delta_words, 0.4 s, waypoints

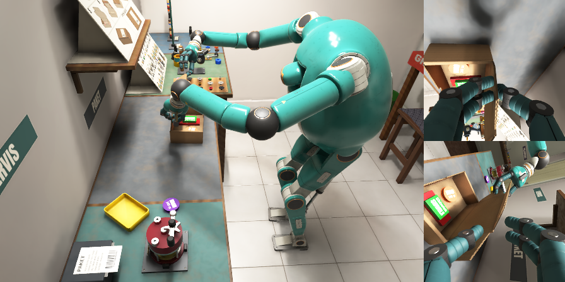R -118 610 1256, -21 30 -93, -25 -94 -24, 30, tips 0 -24 145, 12 22 146, -12 23 146. L -156 679 973, -25 82 51, -97 -23 -10, 0, tips 0 8 145, 12 -7 147, -12 -6 146. Base. Camera 838, 0 63 77, 100 0 0

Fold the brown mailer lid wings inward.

R left 12 down 5 away 28 tipaway 17 ccw 19 tipleft 25t500500500i500500501m500500501 L right 0 tipaway 0t500479488i500519490m500518491 B500500500
